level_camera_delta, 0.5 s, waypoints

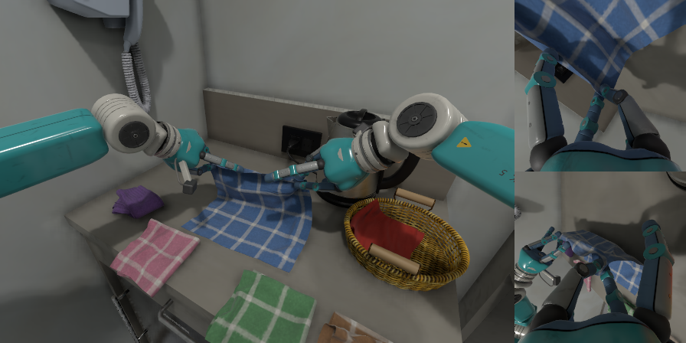R 82 252 380, -59 66 46, 14 65 -74, 0, tips 0 -2 124, 75 0 122, 0 6 127, -75 0 122. L -101 266 474, 44 65 62, -30 76 -58, 0, tips 0 8 126, 75 0 122, 0 0 125, -75 0 122. Base. Head 17 32. Camera 508, 0 52 85, 100 0 0

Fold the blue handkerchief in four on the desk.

R512536524518497488500t500518487i500500500m500468479r499500500 L510533521510500495500t500477486i501500500m500525483r500500500 B500500500
